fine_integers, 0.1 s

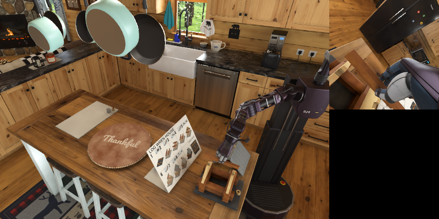R 556 -560 1162, -4 -22 -98, 94 -35 4, 10, tips 13 28 105, 20 50 106, 5 51 105, -9 36 47, -18 35 43. Base. Camera 1364 -729 2043, -80 -14 -58, -17 99 -1
55597,-55987,116179,24502,16924,-2387,994,1320,2815,10460,1982,5045,10570,468,5094,10525,-875,3605,4705,-1840,3525,4272,0,0,0

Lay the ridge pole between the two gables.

55602,-55931,115625,24502,16934,-2381,0,1474,3740,10228,1875,4455,10381,445,4811,10460,-886,3629,4698,-1805,3525,4263,-4,28,-1
